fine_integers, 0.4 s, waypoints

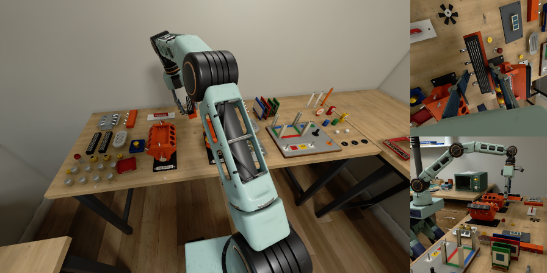R 631 106 962, -2 -26 -97, 0 -97 26, 56. Base. Camera 0 123 1392, 70 -11 -71, -15 -99 0
63112,10575,96186,28812,-57,-333,5599,0,0,0

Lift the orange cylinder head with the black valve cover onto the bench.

66160,8985,87169,31160,-60,-153,4797,1,9,1
